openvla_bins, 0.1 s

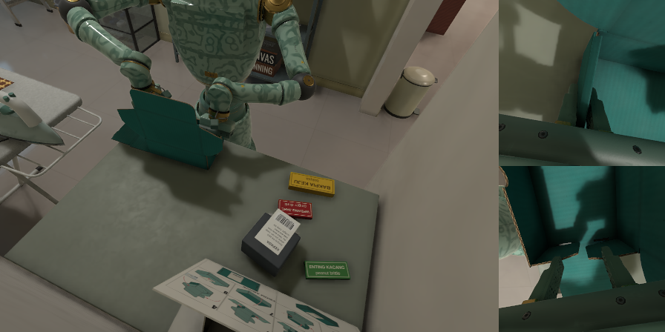R -325 -156 934, 2 64 77, -22 75 -62, 55. L -127 -53 940, -19 85 48, -94 -29 14, 13. Base. Camera 1532, 6 -61 -79

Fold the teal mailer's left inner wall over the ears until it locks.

128 128 128 128 128 128 127 128 128 128 128 128 127 16 128 128 128
